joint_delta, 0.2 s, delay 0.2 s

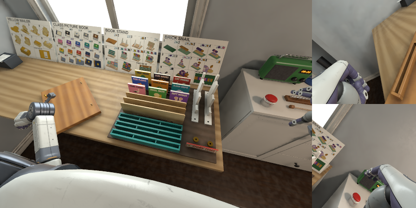R joints -28 64 30 130 36 -43 37, 501 -405 288, 53 0 -85, 85 0 53, 96, tips 15 -12 123, 21 106 124, 4 106 125, -13 107 122, -28 104 102. L joints -5 21 43 96 -29 -80 62, 280 718 63, -7 30 -95, 20 -93 -31, 0, tips 21 -44 80, 17 -48 124, 6 -44 74, -10 -40 66, -22 -39 59. Torso joints 717. Base. Head 14 53. Camera 122 18 661, 59 15 -80, 24 -97 0

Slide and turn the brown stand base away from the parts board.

Rt500500500i500500500m500500500r500500500l500500500 L499498499498498505504500t499500500i500500500m501501501r500500500l500500500 B500500500
